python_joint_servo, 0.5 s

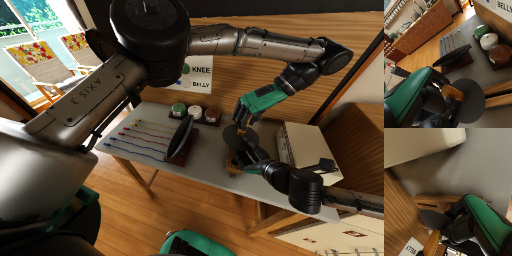R joints 95 50 -116 132 9 -47 -103, 471 -17 93, 76 64 3, 9 -6 -99, 12, tips 15 27 124, 21 54 126, 4 53 125, -13 49 122, -28 50 110. L joints 119 -5 -113 64 112 -115 168, 487 1 177, 1 0 -100, 30 -95 1, 18, tips 16 -30 124, 20 -67 126, 5 -60 125, -13 -58 122, -28 -60 109. Torso joints 232. Base. Camera 139 32 466, 64 30 -70, 38 -92 -5
right.servo_j([1.655, 0.879, -2.019, 2.311, 0.165, -0.821, -1.806])
right.gripper.move(0.012)
right.move_thumb(0.015, 0.027, 0.124)
right.move_index(0.021, 0.054, 0.126)
right.move_middle(0.004, 0.053, 0.125)
right.move_ring(-0.013, 0.049, 0.122)
right.move_little(-0.028, 0.050, 0.110)
left.servo_j([2.074, -0.082, -1.973, 1.111, 1.961, -2.001, 2.928])
left.gripper.move(0.018)
left.move_thumb(0.016, -0.030, 0.124)
left.move_index(0.020, -0.067, 0.126)
left.move_middle(0.005, -0.060, 0.125)
left.move_ring(-0.013, -0.058, 0.122)
left.move_little(-0.028, -0.060, 0.109)
torso.move(0.232)
base.move(0.000, 0.000, 0.000)

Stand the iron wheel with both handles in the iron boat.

right.servo_j([1.660, 0.876, -2.018, 2.311, 0.173, -0.823, -1.808])
right.gripper.move(0.000)
right.move_thumb(0.015, 0.051, 0.117)
right.move_index(0.020, 0.040, 0.121)
right.move_middle(0.004, 0.052, 0.124)
right.move_ring(-0.012, 0.045, 0.120)
left.servo_j([2.235, 0.176, -1.970, 1.719, 1.527, -1.615, 2.226])
left.gripper.move(0.003)
left.move_thumb(0.017, -0.042, 0.121)
left.move_index(0.020, -0.054, 0.121)
left.move_middle(0.004, -0.061, 0.125)
torso.move(0.231)
